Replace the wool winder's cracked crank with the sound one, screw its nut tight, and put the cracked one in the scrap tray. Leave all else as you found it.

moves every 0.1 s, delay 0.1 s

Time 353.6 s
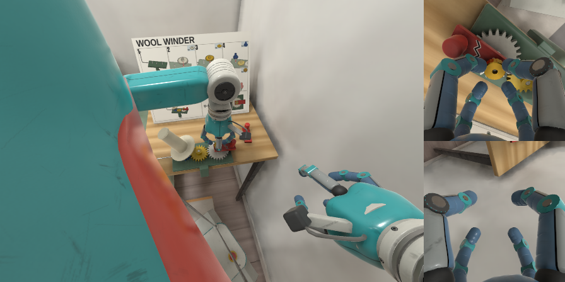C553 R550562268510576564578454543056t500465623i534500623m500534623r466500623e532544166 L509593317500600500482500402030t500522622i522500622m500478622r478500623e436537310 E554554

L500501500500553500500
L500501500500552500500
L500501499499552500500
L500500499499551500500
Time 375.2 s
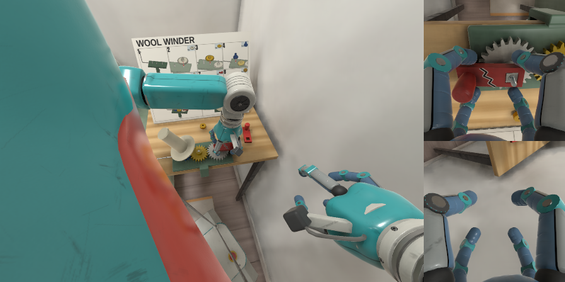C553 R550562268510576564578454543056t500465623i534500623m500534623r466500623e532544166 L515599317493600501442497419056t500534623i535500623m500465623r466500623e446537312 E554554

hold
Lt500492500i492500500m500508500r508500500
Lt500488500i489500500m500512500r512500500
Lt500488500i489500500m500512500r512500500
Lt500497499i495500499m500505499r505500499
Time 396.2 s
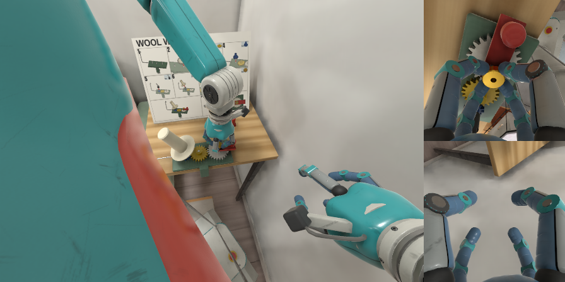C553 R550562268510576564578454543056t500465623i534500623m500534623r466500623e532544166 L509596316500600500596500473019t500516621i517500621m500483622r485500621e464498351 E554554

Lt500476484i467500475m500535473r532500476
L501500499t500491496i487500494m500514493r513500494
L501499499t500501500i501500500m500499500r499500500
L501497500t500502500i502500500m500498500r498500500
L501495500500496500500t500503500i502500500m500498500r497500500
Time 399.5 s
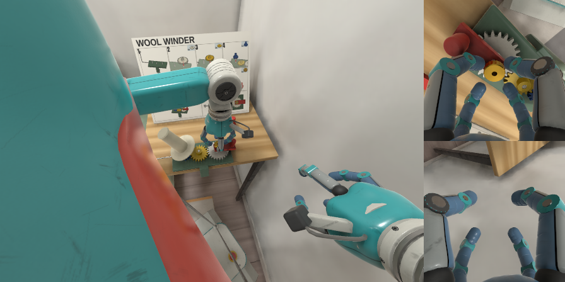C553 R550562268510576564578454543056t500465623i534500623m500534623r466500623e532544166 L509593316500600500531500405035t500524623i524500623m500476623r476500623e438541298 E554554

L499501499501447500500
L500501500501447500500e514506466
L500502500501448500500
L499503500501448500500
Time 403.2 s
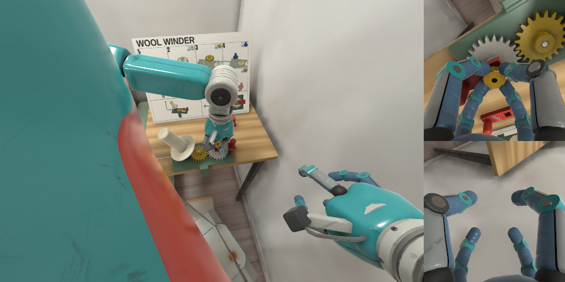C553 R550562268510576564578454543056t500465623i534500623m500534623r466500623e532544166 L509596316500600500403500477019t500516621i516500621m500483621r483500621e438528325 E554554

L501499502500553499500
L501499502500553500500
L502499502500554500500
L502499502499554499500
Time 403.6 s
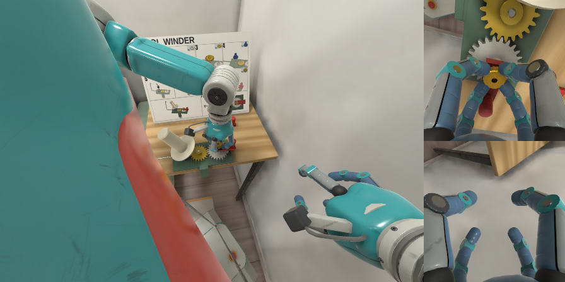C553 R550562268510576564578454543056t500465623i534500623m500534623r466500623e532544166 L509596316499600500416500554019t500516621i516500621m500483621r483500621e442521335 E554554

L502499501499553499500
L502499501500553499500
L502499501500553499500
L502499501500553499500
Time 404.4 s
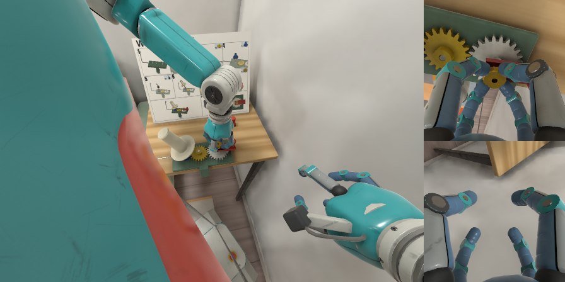C553 R550562268510576564578454543056t500465623i534500623m500534623r466500623e532544166 L509596316500600500557500582019t500516621i515500621m500483621r483500621e453507346 E554554

L501499500500553499500
L501500500500553500500
L501500499500553500500
L501500499500554499500
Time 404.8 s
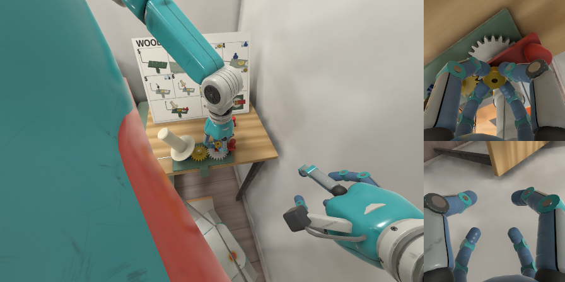C553 R550562268510576564578454543056t500465623i534500623m500534623r466500623e532544166 L509596316500600500599500517019t500516621i515500621m500483621r483500621e460501350 E554554

L500500499499550499500
L500500499499531500500
hold
Lt500469475m500542457
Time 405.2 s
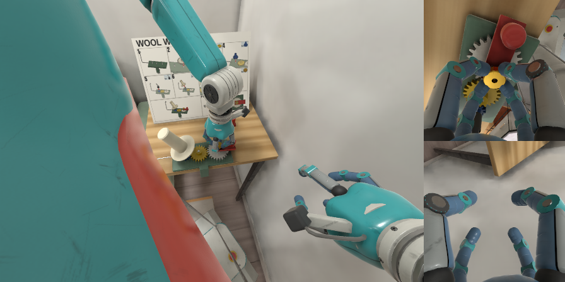C553 R550562268510576564578454543056t500465623i534500623m500534623r466500623e532544166 L509596316500600500595500469019t500516621i515500621m500483621r483500621e464497351 E554554

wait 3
L500499499
hold
hold
L500498499t500482490i474500483m500527483r526500483
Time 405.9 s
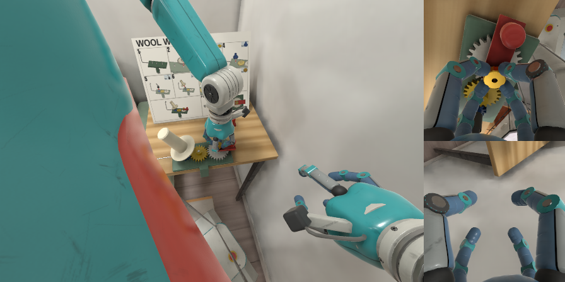C553 R550562268510576564578454543056t500465623i534500623m500534623r466500623e532544166 L509596316500600500595500470019t500516621i515500621m500483621r483500621e464497351 E554554

L500496499t500501500i499500500m500501500r501500500
L500494499t500501500i501500500m500499500r499500500
L500493499500497500500t500502500i502500500m500498500r498500500
L500494500500478500500t500502499i501500499m500499499
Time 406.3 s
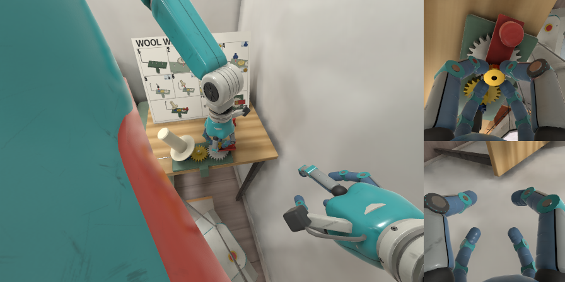C553 R550562268510576564578454543056t500465623i534500623m500534623r466500623e532544166 L509594316500600500596500471024t500518622i518500622m500481622r481500622e464496352 E554554

L499498500501458500500t500502499
L499501500501449501500t500503500i504500500m500497500r497500500
L499501501500448501500t500503502i504500501m500496501r496500501
L500500500500447500500t500504502i504500501
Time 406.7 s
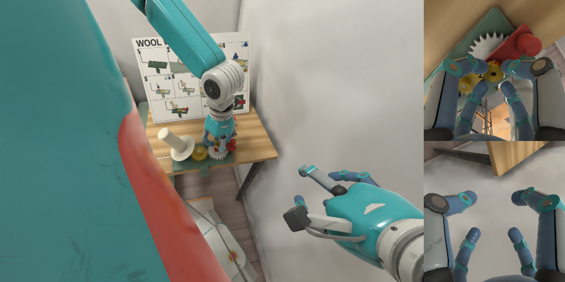C553 R550562268510576564578454543056t500465623i534500623m500534623r466500623e532544166 L509593316500600500592500540029t500521621i521500622m500479622r479500622e458501350 E554554

L499500500501447500500i503500501m500497501r497500501
L499500500500447500500
L500501500500448500500i502500501
L500501500500447501500
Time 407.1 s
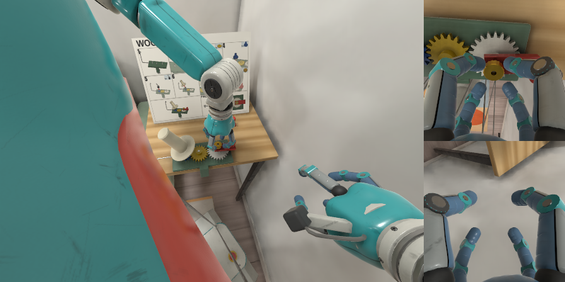C553 R550562268510576564578454543056t500465623i534500623m500534623r466500623e532544166 L509592316500600500536500593034t500524623i523500623m500476623r476500623e451507347 E554554

L500501500500447501500
L500501500501448500500
L500501500501448500500
L500501499500447500500
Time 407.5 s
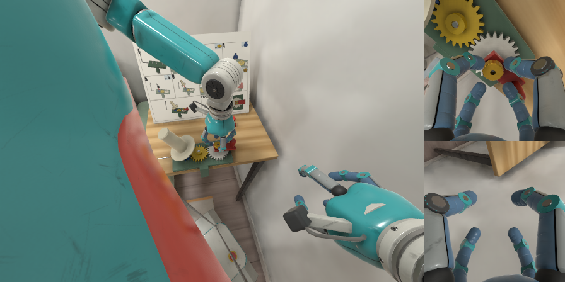C553 R550562268510576564578454543056t500465623i534500623m500534623r466500623e532544166 L509592316500600500459500591034t500524623i524500623m500476623r476500623e446513342 E554554

L500501500500447500500
L499501500500447501500
L500501500500448501500
L500501500501448500500
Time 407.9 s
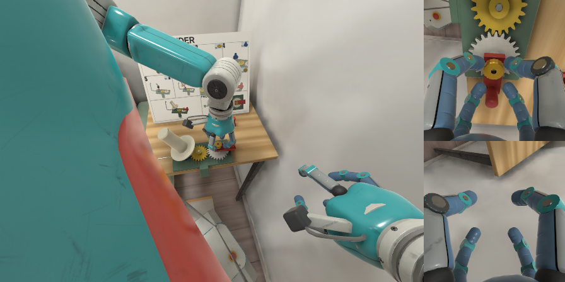C553 R550562268510576564578454543056t500465623i534500623m500534623r466500623e532544166 L510592316500600499406500534034t500524623i524500623m500476623r476500623e441520335 E554554

L500501500501447500500
L500501499500447500500
L500502500500448500500
L500502500501448500500
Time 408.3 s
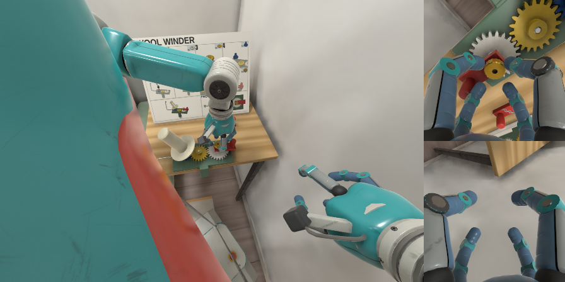C553 R550562268510576564578454543056t500465623i534500623m500534623r466500623e532544166 L510592316500600499410500457034t500524623i524500623m500476623r476500623e438528326 E554554

L500501500501447501500
L500501499500447500500
L500501499501447500500
L499501500501448500500
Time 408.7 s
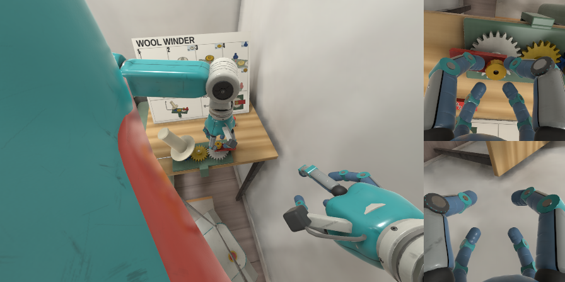C553 R550562268510576564578454543056t500465623i534500623m500534623r466500623e532544166 L510592316500600500469500405034t500524623i524500623m500476623r476500623e436535313 E554554

L499501500501448500500
L500501500501447500500
L500501499500448500500
L500501499500448500500
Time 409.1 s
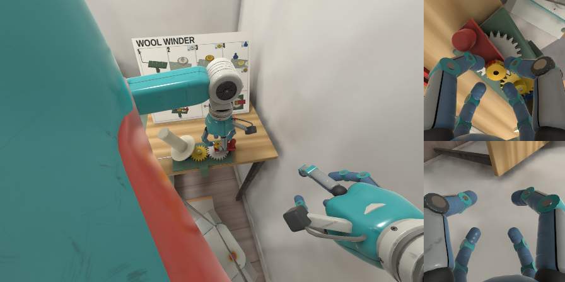C553 R550562268510576564578454543056t500465623i534500623m500534623r466500623e532544166 L510592316501600500546499411034t500524623i524500623m500476623r476500623e438541298 E554554

L500501500501448501500
L500502500501448501500e515507466
L499503499501447500500
L500502500501448500500
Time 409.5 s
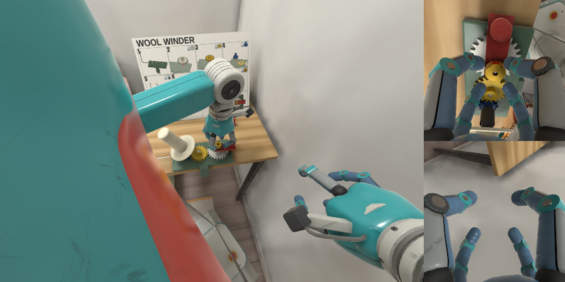C553 R550562268510576564578454543056t500465623i534500623m500534623r466500623e532544166 L510592316500600500596500471034t500524623i524500623m500476623r476500623e445544282 E554554

L501502500501448500500
L500502499501447501500e530496460
L499503499501451501500e525495469
L500506499501470500500
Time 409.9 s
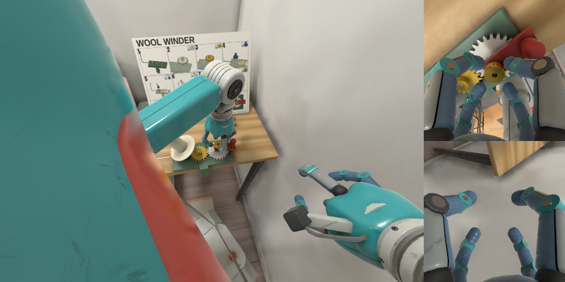C553 R550562268510576564578454543056t500465623i534500623m500534623r466500623e532544167 L510593316500600500589500546034t500524623i524500623m500476623r476500623e456543267 E554554

L500508501501489500500
L500506500
L500503500500501500500
hold
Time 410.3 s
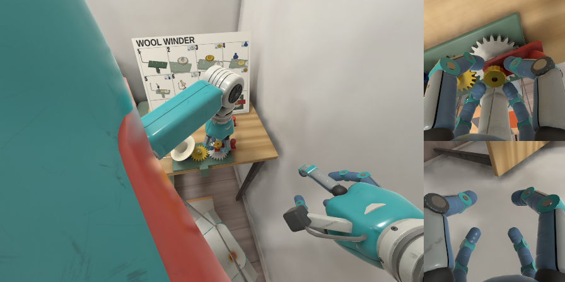C553 R550562268510576564578454543056t500465623i534500623m500534623r466500623e532544166 L510595316500600500584500554034t500524623i524500623m500476623r476500623e457543266 E554554

hold
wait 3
L500501501
hold
hold
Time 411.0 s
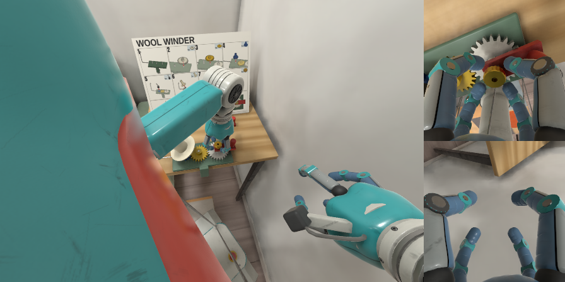C553 R550562268510576564578454543056t500465623i534500623m500534623r466500623e532544166 L510595316500600500584500554034t500524623i524500623m500476623r476500623e457543266 E554554

hold
Lt500492500i491500500m500507500r507500500
Lt500496499i493500498m500506499r505500499
Lt500484492i475500487m500524488r524500488
Lt500496500i495500500m500499500r499500500
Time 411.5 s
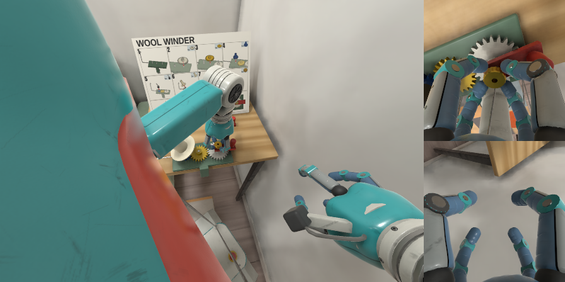C553 R550562268510576564578454543056t500465623i534500623m500534623r466500623e532544166 L510595316500600500584500554023t500518622i517500622m500481622r481500622e457543266 E554554

Lt500497499i494500498m500507497r508500497
Lt500483491i474500484m500528483r528500483
Lt500471478i461500463m500542463r542500463
Lt500476484i466500472m500536472r537500472
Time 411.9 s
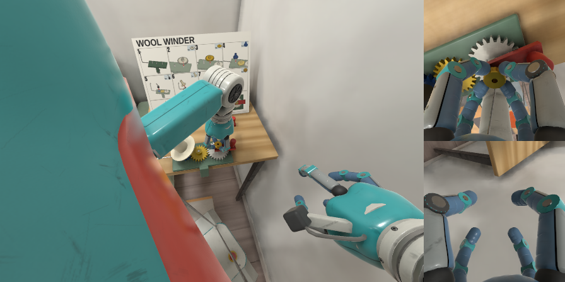C553 R550562268510576564578454543056t500465623i534500623m500534623r466500623e532544166 L510595316500600500584500554020t500515621i514500621m500482622r481500622e457543266 E554554

L500501499500512500500t500477483i466500471m500537470r538500469
L500500499499533500500t500475480i464500467m500541464r541500464e483504519
L500500499499547500500t500473479i462500464m500542461r542500461
L499500499500552500500t500471475i460500458m500544455r544500455
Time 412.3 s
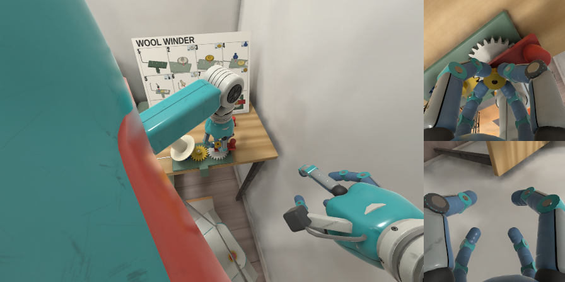C553 R550562268510576564578454543056t500465623i534500623m500534623r466500623e532544166 L510595316500600500599500515019t500514620i513500621m500482622r481500622e451544273 E554554

L499500499500554500500e477500533
L498500499499554500500i461500459
L498500500499553500500t500472476
L498500500500553500500e483494537
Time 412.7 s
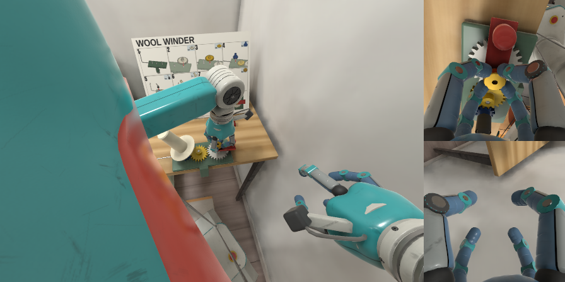C553 R550562268510576564578454543056t500465623i534500623m500534623r466500623e532544166 L511595316500600500580500440018t500514620i513500621m500482622r481500622e443544287 E554554

L497500501500554500500
L497500502499553500500
L497499503499553500500i461499459m499544455r545499454
L497499503500553499500
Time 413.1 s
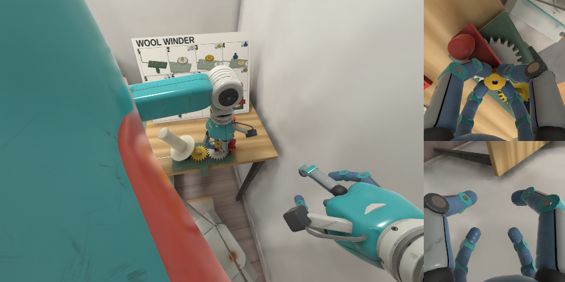C553 R550562268510576564578454543056t500465623i534500623m500534623r466500623e532544166 L510595315500600500513500401018t500514620i513500621m500482622r481500622e438540302 E554554

L498499504500553499500
L498499504500553500500
L499499505500553500500e500481537
L500499505500553500500i461499459m499544455r544499454e502480536
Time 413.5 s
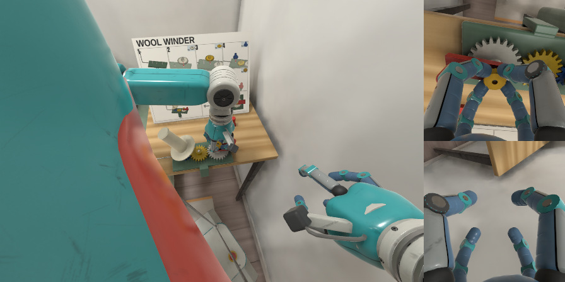C553 R550562268510576564578454543056t500465623i534500623m500534623r466500623e532544167 L510596315500600500438500421018t500514620i513500621m500482622r481500622e437534316 E554554

L500499506500553499500i461499460m499544455r544499454
L501499506500553499500t499472477i461499460m499544455r544499454
L502499505500554499500i461498460m499544455r544499455
L502499505500554500500i461498459m499544454r544499454
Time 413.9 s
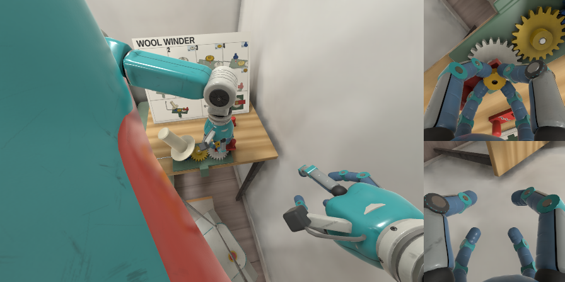C553 R550562268510576564578454543056t500465623i534500623m500534623r466500623e532544167 L509596315500600500401500489018t500514620i513500621m500482622r481500622e439527328 E554554

L503499505500553499500t499472477i461498459m498544454r544499454
L503499504500553499500t499472477i461498460m498544454r544499454
L504499504500553499500t499472477i461498460m498544454r544498454
L504499503500553499500t499472477i461498460m498544454r544498454
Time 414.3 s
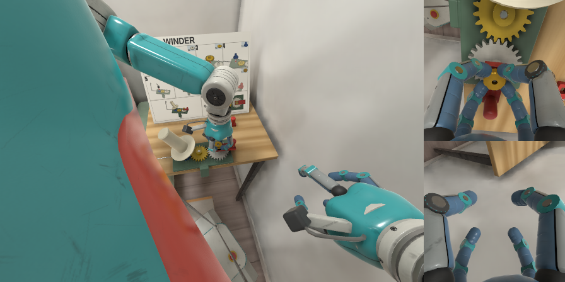C553 R550562268510576564578454543056t500465623i534500623m500534623r466500623e532544166 L509596316500600500423500563018t500514620i513500621m500482622r481500621e443519337 E554554

L504499502500553499500t499472477i461498460m498544454r544498454
L505499502500553499500t499472477i461498460m498544454r544498453
L505499501500554499500i461498460m498544454r544498453
L504499500500554499500i461498460m498544454r544498453
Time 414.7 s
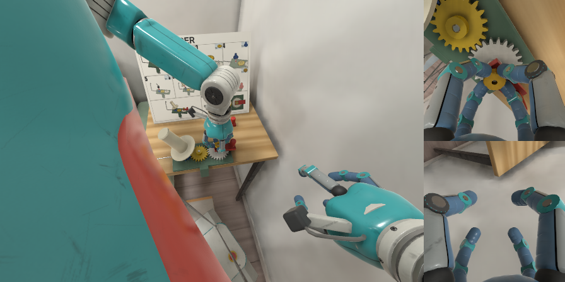C553 R550562268510576564578454543056t500465623i534500623m500534623r466500623e532544166 L509596316500600500491500600018t500514620i513500621m500482622r481500621e448512343 E554554

L504499500500554499500t499473478i461498460m498544454r544498453
L503499499500553499500t499473478i461498460m498544454r544498453
L503499498500553499500t499473478i461498460m498544454r544498453
L502499498500554500500t499473478i461498461m498544453r544498454
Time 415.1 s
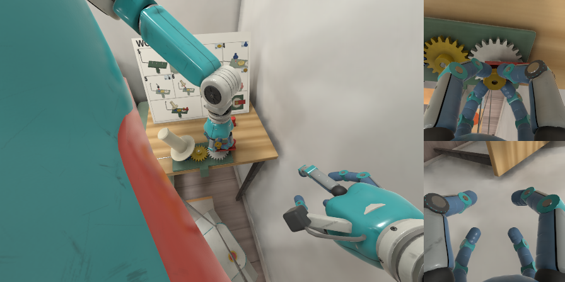C553 R550562268510576564578454543056t500465623i534500623m500534623r466500623e532544166 L509596317500600500565500576018t500514620i513500621m500482622r481500621e454506347 E554554

L502500498499554500500t499473478i461498461m498544453r544498453
L501500498499553499500t499473478i461498461m498544452r544498454
L500499497500553499500t499473478i461498461m498544453r544498453
L499500498500553499500t499473479i462498461m498544453r544498454
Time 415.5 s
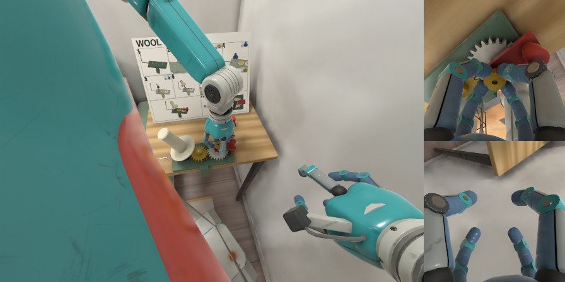C554 R550562268510576564578454543056t500465623i534500623m500534623r466500623e532544166 L509596317500600500600500507018t500514620i513500621m500482622r481500622e462500350 E554554

L499500498500541500500t499473478i462498461m498544452r544498453
L498500498500520500500t499473478i462497461m498544452r544498454
Lt499473479i462497462m498544453r544498454
Lt499473479i462497462m498544453r544498453
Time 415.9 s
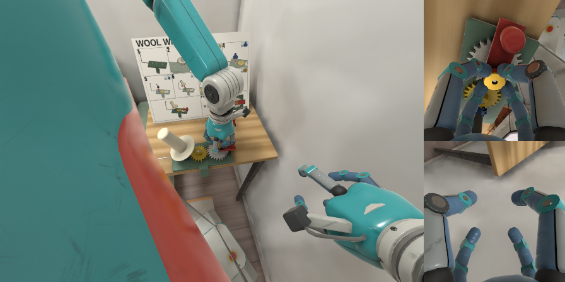C553 R550562268510576564578454543056t500465623i534500623m500534623r466500623e532544166 L509596317500600500595500469018t500514620i513500621m500482621r481500622e466497351 E554554

Lt499473479i462497462m498544453r544498453
L498499499t500485491i476498484m498529481r529498481
L498498499t500501500i499500500m500501500r501500500
L498496499t500501500i501500500m500499500r499500500
L498494499t500502500i502500500m500498500r498500500
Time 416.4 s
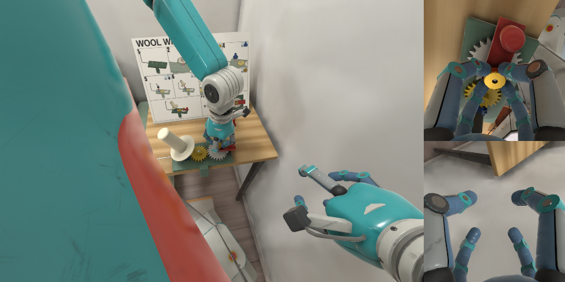C553 R550562268510576564578454543056t500465623i534500623m500534623r466500623e532544166 L509595317500600500595500469023t500517621i516500622m500480622r479500623e465496351 E554554

L499494499500488500500t500501499i501500499m500498499r498500499
L499497500500467500500
L500500500500452500500i501500500m500499500r499500500
L500500500500447501500t500503501i505500501m500498501r499500501
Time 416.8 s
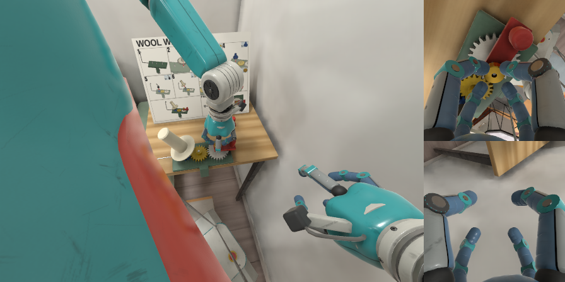C553 R550562268510576564578454543056t500465623i534500623m500534623r466500623e532544166 L509594316500600500599500511026t500518620i517500621m500479622r478500622e461498351 E554554

L500500500501447501500t500505502i506500501m500498501r499500501
L500500500501447500500t500505502i506500501m500498501r499500501
L500500500500447500500i504500501
L500500500500447500500t500502501
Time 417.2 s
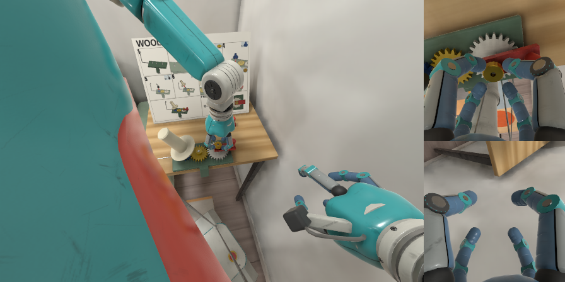C553 R550562268510576564578454543056t500465623i534500623m500534623r466500623e532544166 L509593316500600500562500579032t500523622i523500622m500477623r477500623e455504349 E554554

L500501500501447500500m500499500r499500500
L500501500501447501500
L500501500500448501500
L499501500500448500500
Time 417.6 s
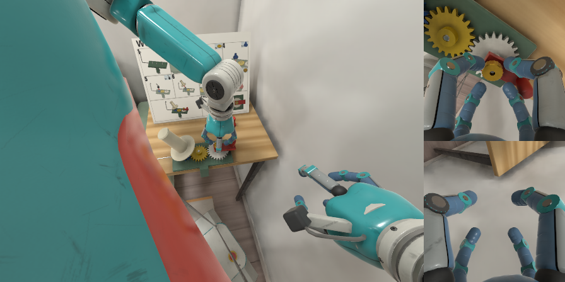C553 R550562268510576564578454543056t500465623i534500623m500534623r466500623e532544166 L510593317499600500487500599034t500524623i524500623m500476623r476500623e449510345 E554554

L499501500500447500500e484517487
L500501499500447500500
L500501499501447500500
L500501500501448500500
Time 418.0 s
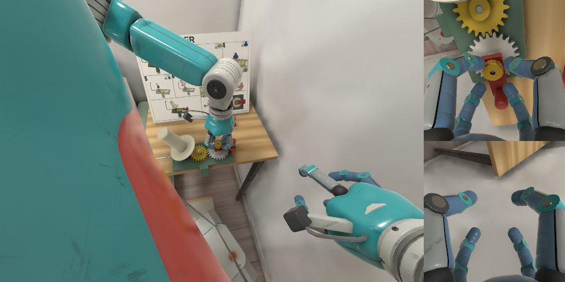C553 R550562268510576564578454543056t500465623i534500623m500534623r466500623e532544166 L510592316500600500420500560034t500524623i524500623m500476623r476500623e443518338 E554554

L500501500500448500500
L500501500500447500500
L500501500501447501500
L500501500501447501500
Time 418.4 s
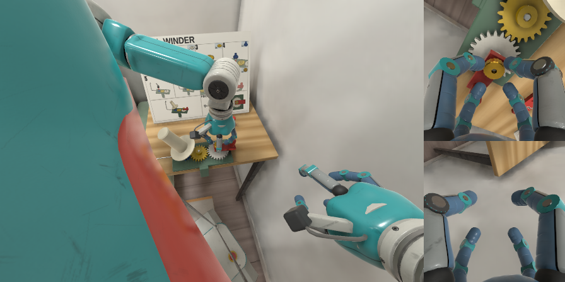C553 R550562268510576564578454543056t500465623i534500623m500534623r466500623e532544166 L510592316500600500401500485034t500524623i524500623m500476623r476500623e439525330 E554554

L500501500500448500500
L499502500500448500500
L499502499501447500500
L500501499501447500500
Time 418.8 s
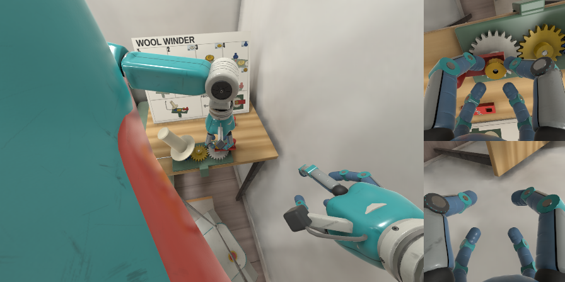C553 R550562268510576564578454543056t500465623i534500623m500534623r466500623e532544166 L510593316500600500442500419034t500524623i524500623m500476623r476500623e437532319 E554554

L500501499501448500500
L500501500500447501500
L500501500500447500500
L500501500501448500500
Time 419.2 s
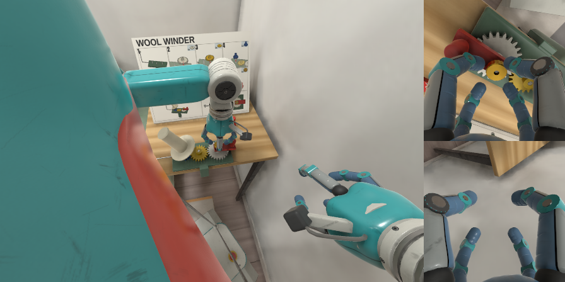C553 R550562268510576564578454543056t500465623i534500623m500534623r466500623e532544166 L510592316500600499518499402034t500524623i524500623m500476623r476500623e437539304 E554554

L499501499501448501500e508510467
L500501499501448501500
L500502500501447500500
L500502500501447500500e514506466
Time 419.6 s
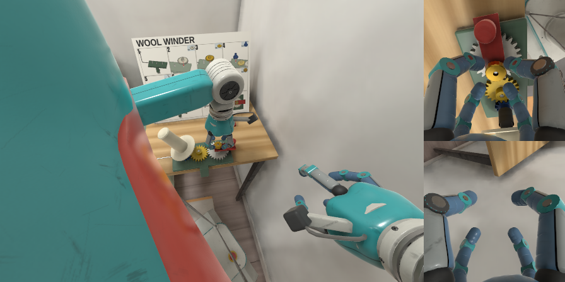C553 R550562268510576564578454543056t500465623i534500623m500534623r466500623e532544166 L510592316500600500583500444034t500524623i524500623m500476623r476500623e442543289 E554554

L499502499501448500500
L500502500501448500500
L500502500501448500500e528498459
L500503499501448501500
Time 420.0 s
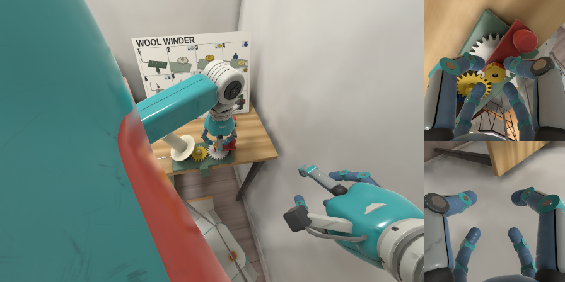C553 R550562268510576564578454543056t500465623i534500623m500534623r466500623e532544166 L510593316501600500598500520034t500524623i524500623m500476623r476500623e451544273 E554554

L500504498501459501500e518497478
L500507500501481500500
L499507501
L500504500500500500500
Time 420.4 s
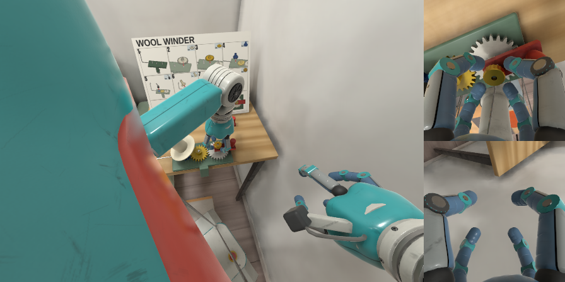C553 R550562268510576564578454543056t500465623i534500623m500534623r466500623e532544166 L510595316500600500584500554034t500524623i524500623m500476623r476500623e456543267 E554554

hold
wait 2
Lt500492500i492500500m500508500r508500500
Lt500488500i489500500m500511500r512500500
Lt500488500i488500500m500511500r512500500
